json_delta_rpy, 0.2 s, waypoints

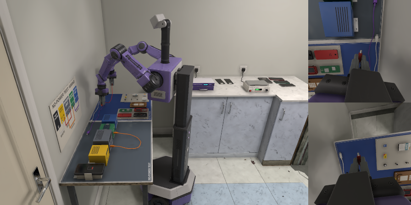R 636 -196 137, 8 -16 -98, -92 -40 -1, 10. L 505 189 139, -2 17 -98, 99 15 0, 10. Base. Camera -413 1493 944, 31 -83 -46, -94 -34 0

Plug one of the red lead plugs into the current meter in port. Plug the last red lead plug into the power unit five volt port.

{"right": {"position": {"x": -22.8, "y": 12.1, "z": 50.8}, "rotation": {"roll": 0.1, "pitch": 0.7, "yaw": 3.5}, "grip": 0.00}, "left": {"position": {"x": 5.1, "y": -3.3, "z": 49.9}, "rotation": {"roll": -0.4, "pitch": 0.4, "yaw": -14.5}, "grip": 0.00}}
